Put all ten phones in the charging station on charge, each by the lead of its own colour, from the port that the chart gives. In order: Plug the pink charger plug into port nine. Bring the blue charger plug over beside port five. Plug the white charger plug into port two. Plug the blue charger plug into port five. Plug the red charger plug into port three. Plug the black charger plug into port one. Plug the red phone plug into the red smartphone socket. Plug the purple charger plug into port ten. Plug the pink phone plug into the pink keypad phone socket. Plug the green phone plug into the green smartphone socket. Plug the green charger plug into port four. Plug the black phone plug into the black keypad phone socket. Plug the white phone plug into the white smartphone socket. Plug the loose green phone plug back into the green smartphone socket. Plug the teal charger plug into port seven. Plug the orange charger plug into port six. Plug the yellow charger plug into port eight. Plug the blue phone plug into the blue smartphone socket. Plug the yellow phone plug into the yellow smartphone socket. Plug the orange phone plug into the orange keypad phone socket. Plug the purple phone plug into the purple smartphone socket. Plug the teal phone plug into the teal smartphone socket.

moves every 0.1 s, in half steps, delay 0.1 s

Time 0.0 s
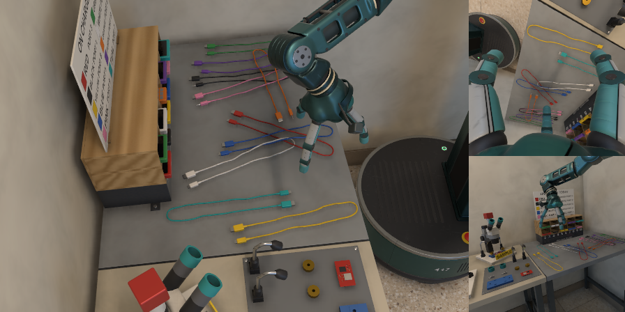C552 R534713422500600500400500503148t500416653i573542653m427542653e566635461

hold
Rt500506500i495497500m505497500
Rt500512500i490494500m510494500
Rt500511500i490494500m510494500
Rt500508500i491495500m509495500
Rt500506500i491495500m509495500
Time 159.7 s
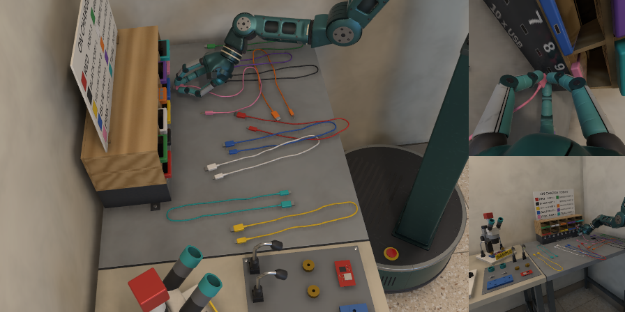C552 R447758515409541491471454584010t500484652i507504652m486508654e558717521

hold
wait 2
R496498501502502499500
R490498499507504498500
R488496499509504496500
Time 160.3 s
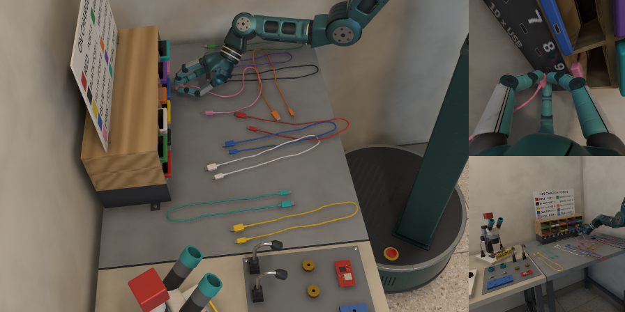C552 R446758515409542493472452583010t500485652i507504652m486508654e557717520

R490498499509502496500
R490498499
R492500498
R496500499
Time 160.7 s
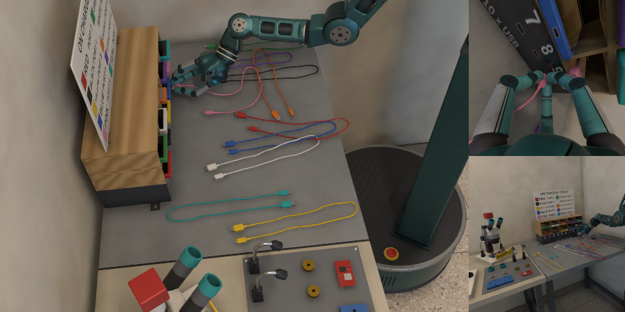C552 R444758515410543496472449582010t500485652i507504652m486508654e555716520

R498500499
R498500501
hold
R498498501
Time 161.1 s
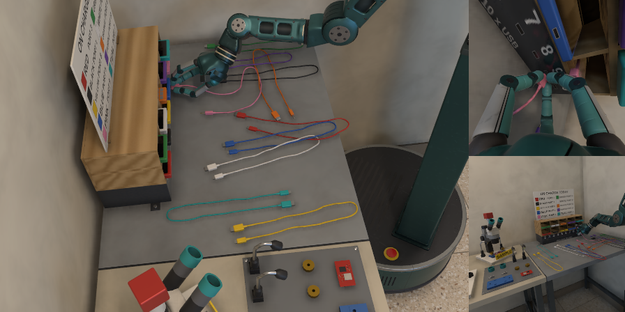C552 R443758515410543496472449582010t500485652i507504652m486508654e555716520

hold
R496498499
hold
R496500499
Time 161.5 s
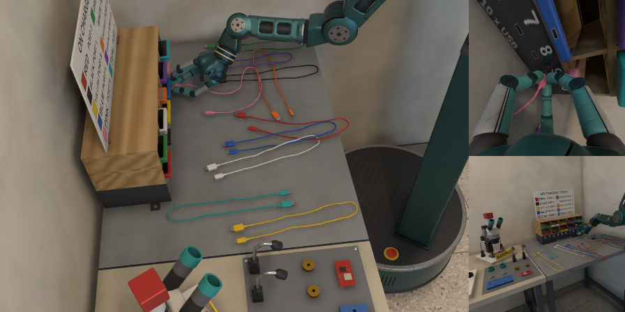C552 R443757515410543496472449582010t500485652i507504652m486508654e554715520

R496500499
hold
R496500499
hold
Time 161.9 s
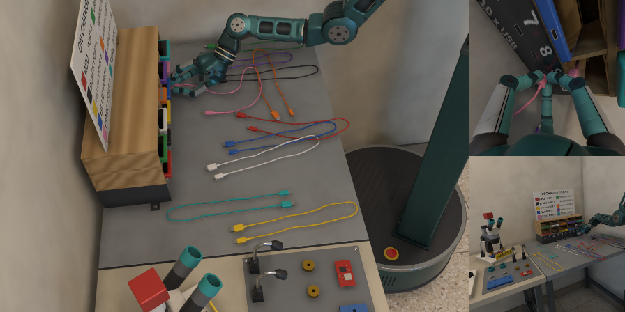C552 R443757515410543496472449582010t500485652i507504652m486508654e554715520

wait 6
R496500499
R494500498
R492500498
hold
R492500500
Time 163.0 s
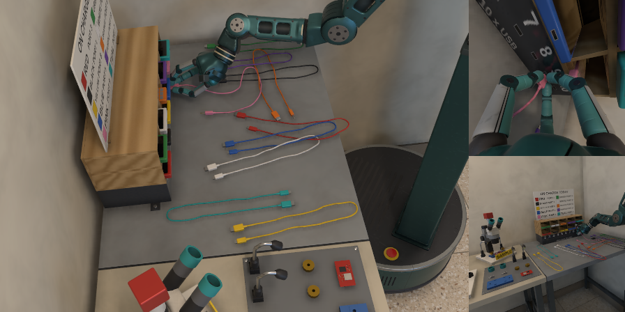C552 R443757514410544496472449582010t500485652i507504652m486508654e554715520

R492502500
R490500499
Rt500499500
Rt500498500
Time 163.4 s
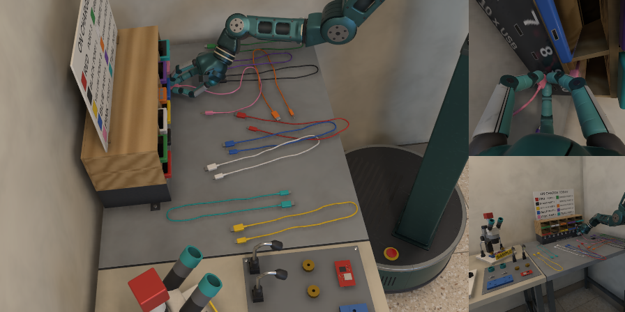C552 R442758514410544496472449582010t500485652i507504652m486508654e553715520

Rt500498501
R492500498t500502500i502501501
Rt500505499i503502502
Rt500508498i504503503
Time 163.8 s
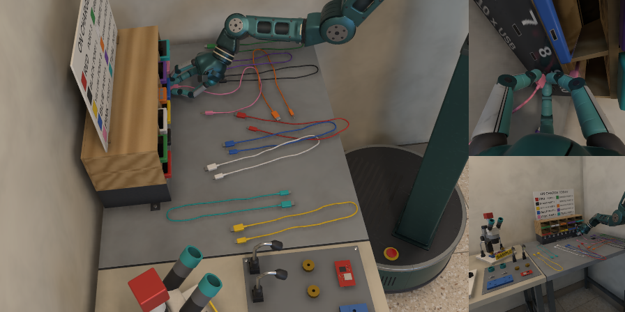C552 R442758515410543496472449582010t500481654i506503652m488507653e553715520

hold
hold
Rt500503498i499499498
Rt500505496i498499497
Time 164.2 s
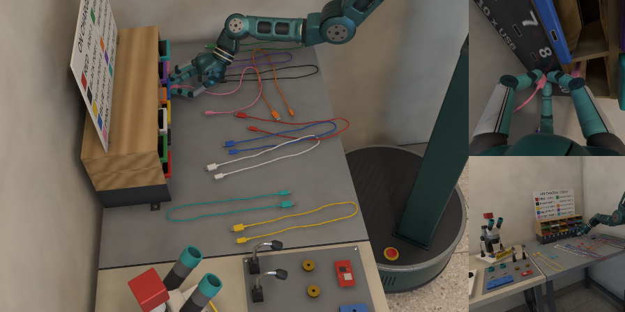C552 R442758514410543496472449582011t500482654i508504653m488507653e553715520

Rt500507495i498499496
Rt500509494
R499500498t500511495i501501501
R501500498t500512496i503502504
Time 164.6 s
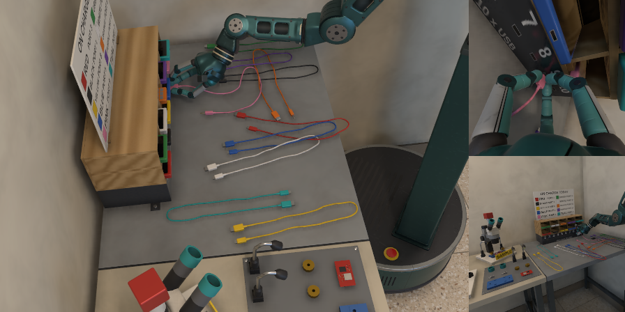C552 R442758514410543496472449582008t500483652i505503649m487507653e553715520

R502500499500500500500
hold
Rt500501500
hold
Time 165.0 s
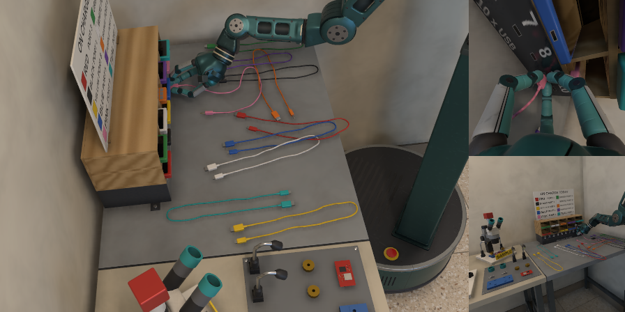C552 R442758514410543496472449581010t500484653i507504653m486508654e554715520

R502500501i500500499
Rt500505499i499500499
Rt500507497i499500499
Rt500489498m491505500
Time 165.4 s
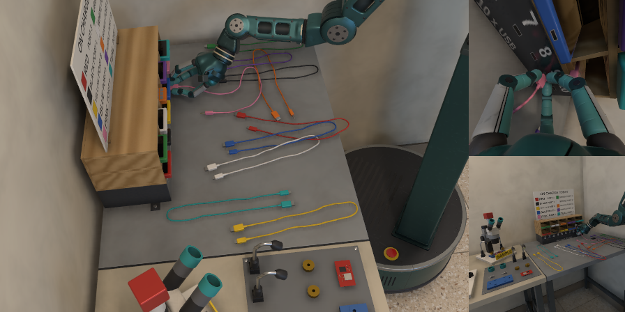C552 R442758514410543496472449582010t500482654i507504652m488507653e554715520

Rt500491496i501500500m492504499
Rt500491496i501501501m492504499
Rt500495500m497502500
Rt500498503m501500501
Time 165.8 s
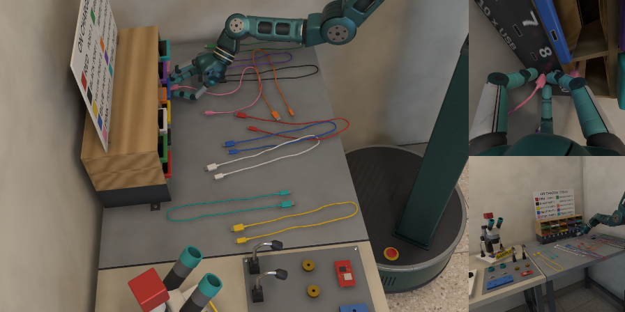C552 R442758514410543496472449582022t500472650i507504652m480511652e554715520

Rt500501503m502499501
hold
hold
hold
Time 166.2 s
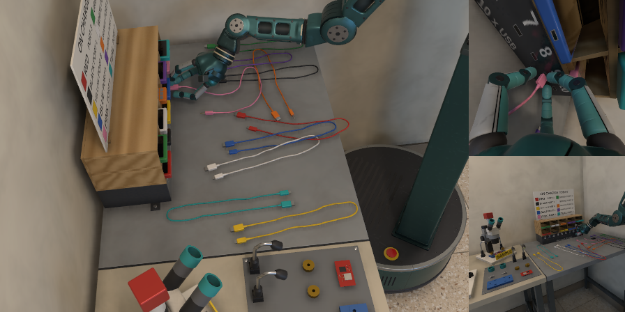C552 R442758514410543496472449582021t500472653i507504652m482511653e554715520

hold
R506502500498500501500
R515502500495498503500
R518504501493498504500t500501500
R518502503493498504500
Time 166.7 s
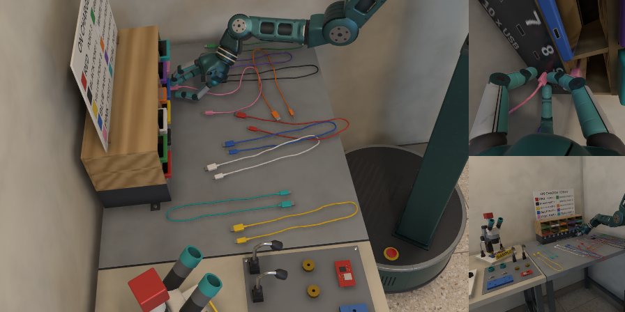C552 R445758514409541494472452583021t500473653i507504653m482511653e556716520

R518504503493498504500t500502500m500500499
R516504500495498505500
R511502499
hold
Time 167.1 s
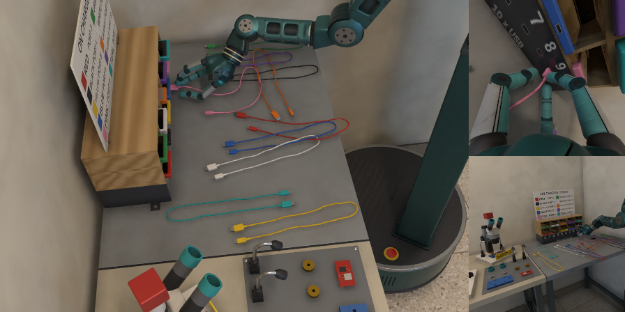C552 R448759514408539492473454584020t500474653i507504653m482510652e560718520

hold
hold
Rt500514500i506504500m508496500
hold
Rt500510499
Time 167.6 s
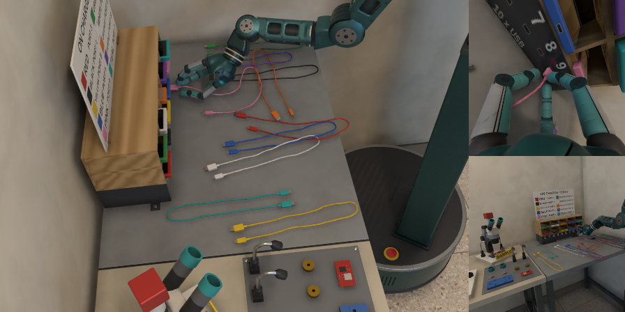C552 R448759514408539492473454584012t500485653i511506652m487508653e560718520

hold
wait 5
R498500501
R493500502
R491498502
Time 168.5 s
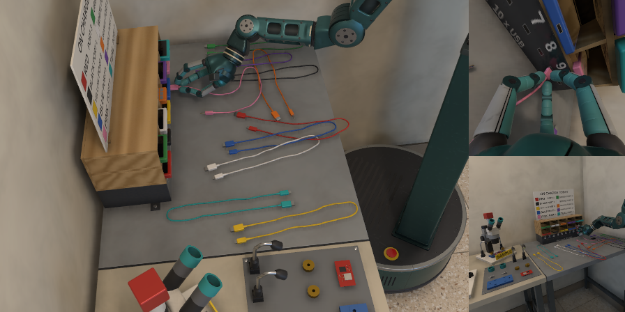C552 R447759515408539492473454584010t500488652i513508653m490506652e559718520

R491498502
R491498502
R489498501t500500501
R490498499
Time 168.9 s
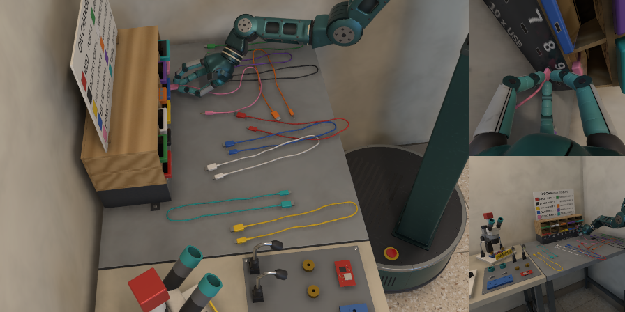C552 R447759515408539492473454584010t500488652i513508653m490506652e558717521

Rt500501501m500500501
hold
hold
R488496499
